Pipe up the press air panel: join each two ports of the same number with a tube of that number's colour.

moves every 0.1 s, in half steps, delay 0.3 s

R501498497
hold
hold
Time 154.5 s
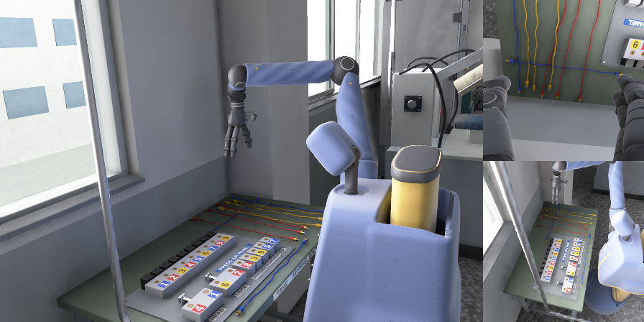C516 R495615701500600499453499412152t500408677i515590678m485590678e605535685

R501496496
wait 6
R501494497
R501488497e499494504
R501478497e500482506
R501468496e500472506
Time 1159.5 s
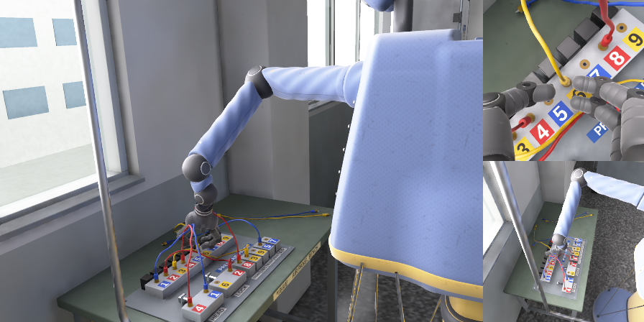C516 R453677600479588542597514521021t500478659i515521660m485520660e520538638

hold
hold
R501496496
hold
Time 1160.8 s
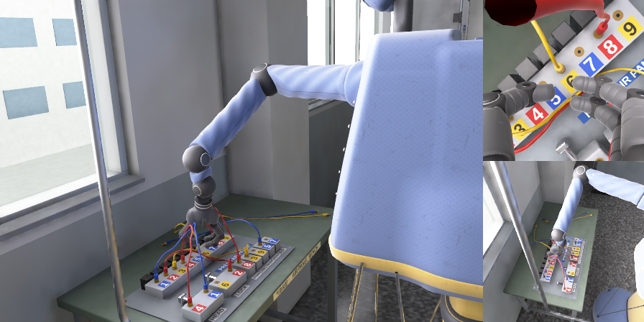C516 R458675594489596526597505525021t500478659i515521660m485520660e527536644

R523488474470492472500
R522488476472492469500
R520490477471492467500e484502490
R520492477471490467500t500501500
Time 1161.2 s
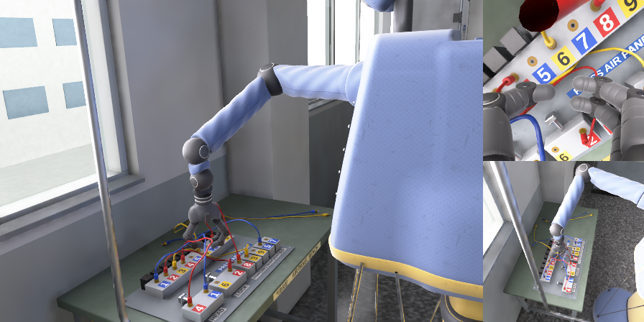C516 R464675588502600507595496531021t500478659i515521660m485520660e532538648

R508488485477488472500
R489488499483484478500
R474486510489482485500
R463484516493482490500
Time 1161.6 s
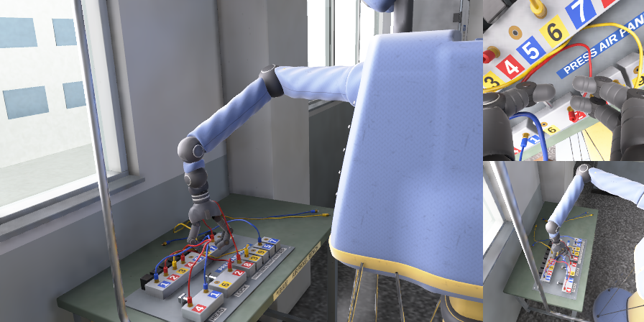C516 R469674583521597489591485539020t500478659i515521660m485520660e531539647

R469482514498486492500
R482480510500492492500t500499500
hold
R490478503
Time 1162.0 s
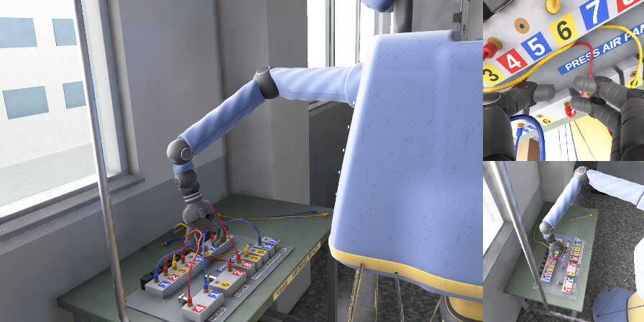C516 R465675585527595484585484550019t500479659i515521660m485520660e526539643

hold
hold
R505482509501504491500
R521482512503514497500
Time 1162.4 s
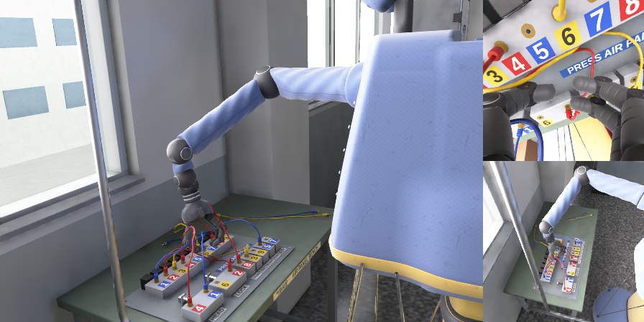C516 R465675585526595485585485551020t500478659i515521660m485520660e527539644

R520484519508516504500
R512490519514514510500
R502494518517514516500
R493496519520514519500
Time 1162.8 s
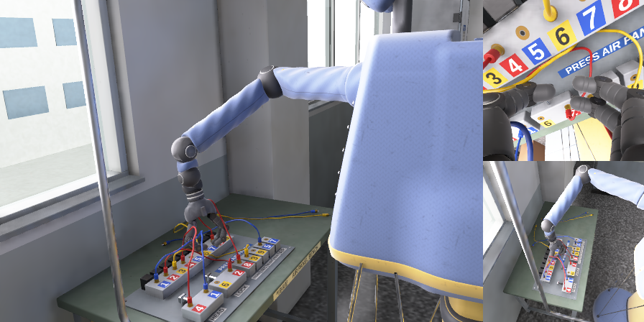C516 R467674587520597484590488543020t500478659i515521660m485520660e535538650

R490496522523514520500
R489494520524514522500e508492504
R490496522525516521500e500492500
R491500524525520521500e492500496
